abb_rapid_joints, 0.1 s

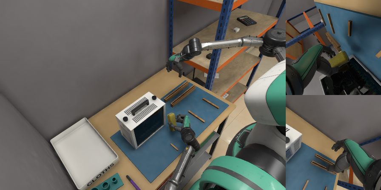R joints 101 56 -99 102 -114 65 -124, 559 -226 288, -1 0 -100, 100 -6 -1, 62, tips 15 8 124, 24 85 126, 7 85 125, -10 41 66, -22 39 59. L joints 30 30 -76 112 -23 -44 -23, 429 -61 111, 94 5 -33, 1 98 20, 33, tips 15 -21 124, 24 -69 125, 6 -70 125, -10 -43 56, -22 -42 51. Torso joints 345. Base. Camera 67 414 957, 54 -43 -72, -69 -71 -10
T_ROB_R: MoveAbsJ [101.5,56.4,-98.7,102.3,-114.4,65.3,-124.2], vmax, fine, tool0;
T_ROB_R: g_MoveTo 62.2;
T_ROB_R: Set_thumb [15.2,8.1,124.4];
T_ROB_R: Set_index [23.5,85.2,125.5];
T_ROB_R: Set_middle [6.5,85.4,125.4];
T_ROB_R: Set_ring [-9.8,40.6,65.9];
T_ROB_R: Set_little [-21.7,39.0,59.1];
T_ROB_L: MoveAbsJ [30.0,29.9,-76.1,112.2,-23.0,-44.0,-22.7], vmax, fine, tool0;
T_ROB_L: g_MoveTo 33.3;
T_ROB_L: Set_thumb [15.0,-20.9,124.1];
T_ROB_L: Set_index [24.0,-68.6,125.2];
T_ROB_L: Set_middle [5.8,-69.8,124.7];
T_ROB_L: Set_ring [-9.9,-43.0,56.2];
T_ROB_L: Set_little [-21.7,-42.1,51.3];
Set_torso [345.0];
Set_base [0.0,0.0,0.0];

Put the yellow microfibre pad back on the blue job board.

T_ROB_R: g_MoveTo 62.1;
T_ROB_R: Set_thumb [15.1,8.5,124.3];
T_ROB_R: Set_index [23.6,85.1,125.5];
T_ROB_R: Set_middle [6.5,85.6,125.5];
T_ROB_R: Set_ring [-9.9,40.6,65.5];
T_ROB_R: Set_little [-21.5,39.0,59.2];
T_ROB_L: MoveAbsJ [32.3,22.9,-73.8,109.3,-5.9,-51.5,-22.4], vmax, fine, tool0;
T_ROB_L: g_MoveTo 18.8;
T_ROB_L: Set_thumb [16.1,-38.0,120.6];
T_ROB_L: Set_index [23.5,-61.9,123.5];
T_ROB_L: Set_middle [5.5,-61.6,122.2];
T_ROB_L: Set_ring [-10.0,-42.9,56.0];
T_ROB_L: Set_little [-21.1,-41.2,51.9];
Set_base [-0.1,0.1,0.0];
